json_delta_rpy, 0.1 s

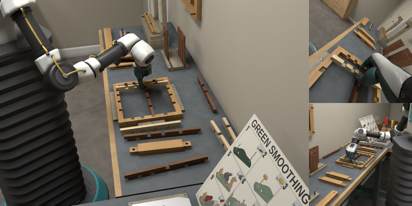R 403 -299 38, 4 1 -100, 50 87 3, 1, tips 15 35 124, 16 57 125, 7 45 63, -10 43 56, -21 40 52. Base. Camera -342 -1369 797, 50 67 -55, 77 -63 -5

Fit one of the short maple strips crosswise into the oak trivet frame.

{"arm": {"position": {"x": 0.0, "y": 0.2, "z": -2.1}, "grip": 0.00}}
